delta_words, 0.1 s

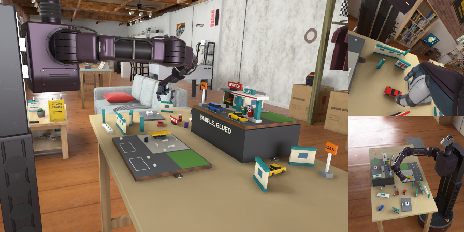R -32 205 1107, 0 100 0, -97 0 26, 25, tips 13 13 104, 13 66 105, 5 36 63, -8 34 56, -18 33 50. Base. Camera 1187, 1 25 97, 100 -3 0

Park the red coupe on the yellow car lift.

R left 15 down 32 away 26 ccw 12 open 1t500499500i500500500m500500500r500500500l500500500
